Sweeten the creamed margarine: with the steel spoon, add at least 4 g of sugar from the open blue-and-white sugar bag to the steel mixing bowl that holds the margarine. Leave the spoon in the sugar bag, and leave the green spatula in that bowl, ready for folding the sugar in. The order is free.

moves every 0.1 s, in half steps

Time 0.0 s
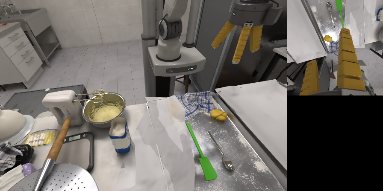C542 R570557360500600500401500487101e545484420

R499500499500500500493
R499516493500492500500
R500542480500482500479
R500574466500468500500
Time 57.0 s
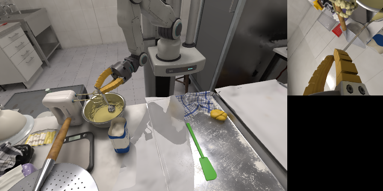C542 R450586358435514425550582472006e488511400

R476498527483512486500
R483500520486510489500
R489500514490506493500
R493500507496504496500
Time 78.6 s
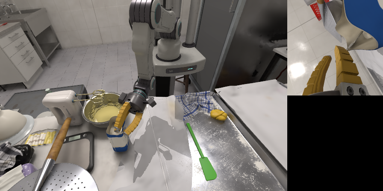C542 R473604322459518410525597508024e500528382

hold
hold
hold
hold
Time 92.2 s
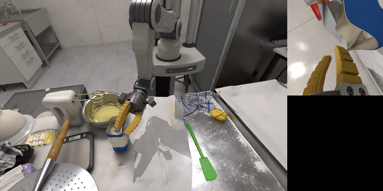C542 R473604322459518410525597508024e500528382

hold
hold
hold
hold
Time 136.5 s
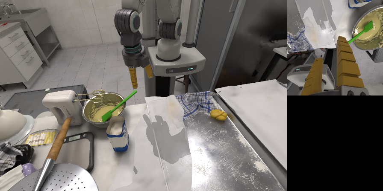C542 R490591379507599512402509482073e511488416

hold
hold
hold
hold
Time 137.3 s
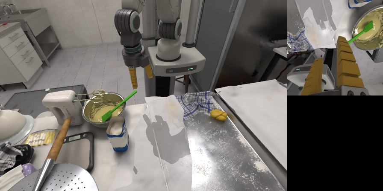C542 R490591379507599512402509482073e511488416

hold
hold
hold
hold
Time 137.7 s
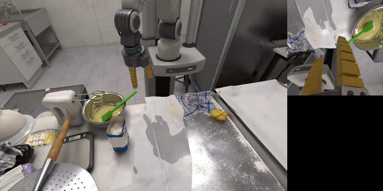C542 R490591379507599512402509482073e511488416

hold
hold
hold
hold
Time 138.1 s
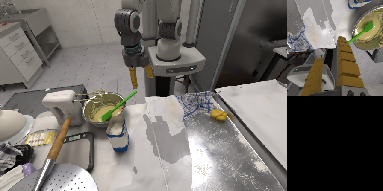C542 R490591379507599512402509482073e511488416

hold
hold
hold
hold
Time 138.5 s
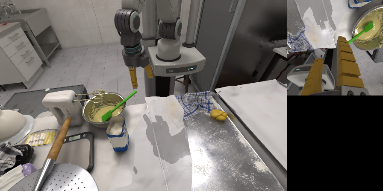C542 R490591379507599512402509482073e511488416

hold
hold
hold
hold
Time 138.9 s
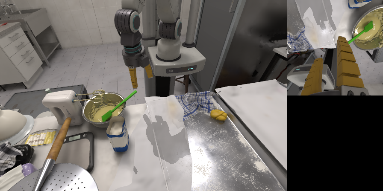C542 R490591379507599512402509482073e511488416

hold
hold
hold
hold
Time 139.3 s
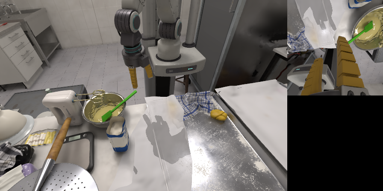C542 R490591379507599512402509482073e511488416

hold
hold
hold
hold
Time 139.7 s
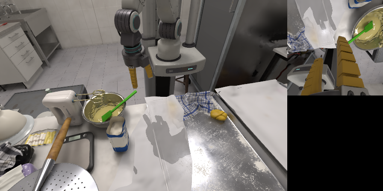C542 R490591379507599512402509482073e511488416

hold
hold
hold
hold
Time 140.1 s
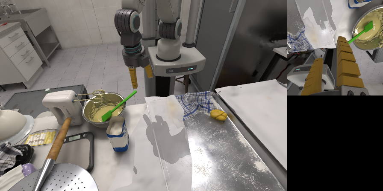C542 R490591379507599512402509482073e511488416

hold
hold
hold
hold
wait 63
done
